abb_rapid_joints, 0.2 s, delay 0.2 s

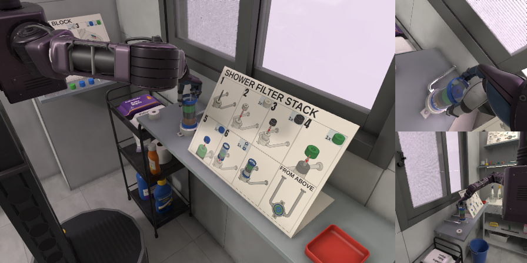R joints 102 67 -118 127 50 -51 62, 454 -206 135, 0 0 -100, 97 23 0, 66, tips 13 0 105, 20 78 105, 5 79 105, -8 34 55, -18 33 50. Torso joints 725. Base. Camera -27 -880 587, 50 64 -58, 79 -61 -1
MoveAbsJ [101.9,67.4,-118.3,126.7,49.6,-51.3,62.2], vmax, fine, tool0;
g_MoveTo 65.9;
Set_thumb [12.6,0.1,104.7];
Set_index [19.6,78.3,105.5];
Set_middle [5.5,78.8,105.3];
Set_ring [-8.5,34.1,54.9];
Set_little [-17.9,32.8,49.9];
Set_torso [725.2];
Set_base [0.0,0.0,0.0];

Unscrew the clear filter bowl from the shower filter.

MoveAbsJ [105.5,50.1,-124.5,127.8,49.2,-81.6,119.1], vmax, fine, tool0;
g_MoveTo 66.4;
Set_thumb [12.3,-0.3,104.9];
Set_index [19.5,78.4,105.5];
Set_middle [5.5,78.9,105.5];
Set_ring [-8.5,34.3,55.2];
Set_little [-17.7,32.9,49.9];
Set_torso [728.8];
